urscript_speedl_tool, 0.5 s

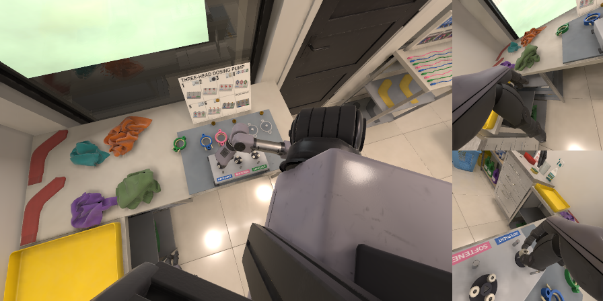R -2 792 191, 0 100 0, -70 0 -72, 0, tips 14 36 124, 21 59 126, 5 43 65, -12 41 58, -27 39 53. L -165 709 -249, 0 100 0, 78 0 -63, 96, tips 15 12 123, 26 -105 124, 5 -106 125, -16 -106 122, -40 -102 103. Base. Camera 1732, 0 95 31, 100 0 0

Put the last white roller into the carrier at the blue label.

speedl(in_tool([0.000, 0.000, 0.000, 0.00, 0.00, 0.00]), a=5) # right
rq_move(253) # right
set_thumb([0.000, 0.000, 0.000]) # right
set_index([0.000, 0.000, 0.000]) # right
set_middle([0.000, 0.000, 0.000]) # right
set_ring([0.000, 0.000, 0.000]) # right
set_little([0.000, 0.000, 0.000]) # right
speedl(in_tool([0.000, 0.000, 0.000, 0.00, 0.00, 0.00]), a=5) # left
rq_move(0) # left
set_thumb([0.000, 0.000, 0.000]) # left
set_index([0.000, 0.000, 0.000]) # left
set_middle([0.000, 0.000, 0.000]) # left
set_ring([0.000, 0.000, 0.000]) # left
set_little([0.000, 0.000, 0.000]) # left
set_base([0.029, 0.008, 0.000])
